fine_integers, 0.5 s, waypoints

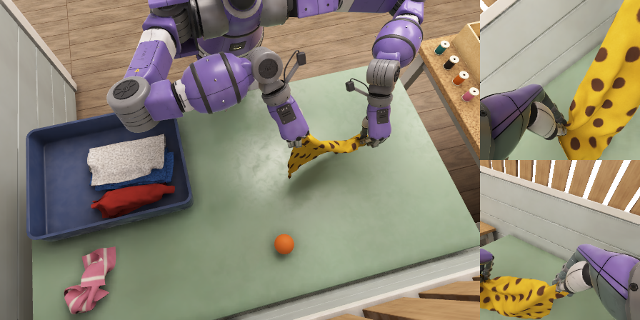R 455 61 302, 0 31 -95, 100 8 2, 0, tips 12 46 124, 21 49 125, 2 50 127, -12 47 122. L 452 300 142, -1 0 -100, -100 6 1, 0, tips 13 -39 125, 20 -51 126, 3 -50 125, -13 -47 122. Base. Camera 766 -184 1040, -36 10 -93, 25 97 1
45549,6143,30208,-19723,-21349,-3379,0,1155,4568,12439,2131,4931,12532,159,4998,12692,-1244,4685,12182,45178,29963,14211,21510,-22817,-44,0,1339,-3890,12500,1961,-5112,12580,347,-4959,12498,-1277,-4691,12193,0,0,0

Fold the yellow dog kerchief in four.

45576,6129,30221,-19734,-21328,-3386,0,1803,7280,11208,1884,3198,11723,453,4036,12072,-1244,4684,12184,45202,29978,14199,21571,-22880,-41,0,1788,-6801,11162,1952,-3252,11774,446,-4291,12140,-1273,-4768,12185,6,-6,-4
